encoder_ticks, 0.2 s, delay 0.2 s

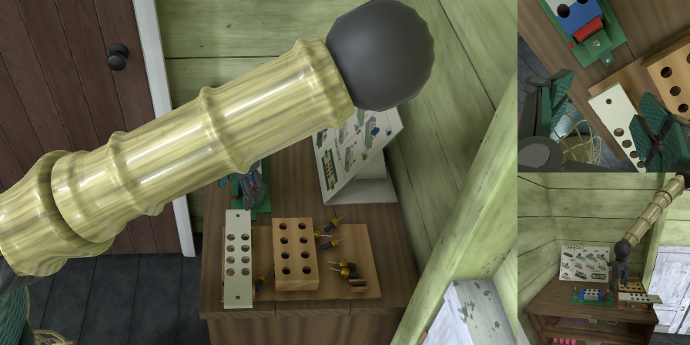R joints 139 52 10 128 -89 -44 -97, 536 -371 961, 1 0 -100, -46 -89 0, 78. Torso joints 766. Base. Camera -162 -662 1852, 63 22 -74, 33 -94 0
3625,2642,2167,3509,1040,1543,947,78,766,0,0,2048

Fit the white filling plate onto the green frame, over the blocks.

3649,2663,2137,3538,1005,1537,503,78,766,0,0,2048
